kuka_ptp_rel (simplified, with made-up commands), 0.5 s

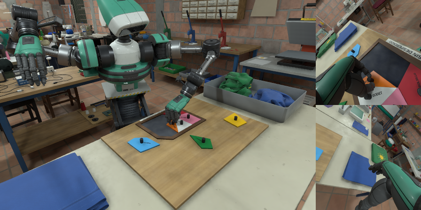R joints 52 110 -9 118 106 -77 24, 410 -377 314, 0 0 -100, 100 0 0, 96, tips 15 -12 123, 21 106 124, 4 106 125, -13 107 122, -28 104 102. L joints 108 56 -108 110 116 -46 -42, 463 101 34, -1 -3 -100, -14 99 -2, 7, tips 15 -31 124, 16 -61 126, 7 -45 63, -10 -43 55, -22 -42 51. Torso joints 193. Camera 1166 -251 511, -83 33 -44, 38 92 -3

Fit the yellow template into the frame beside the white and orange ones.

L: GRIP(13.9)
L: SET_thumb({thumb_x 0.0, thumb_y 3.4, thumb_z 0.0})
L: SET_index({index_x -0.9, index_y -5.9, index_z 0.1})
L: SET_middle({middle_x -0.9, middle_y 3.5, middle_z 8.0})
L: SET_ring({ring_x 0.3, ring_y 3.8, ring_z 9.8})
L: SET_little({little_x 0.3, little_y 2.1, little_z 7.6})
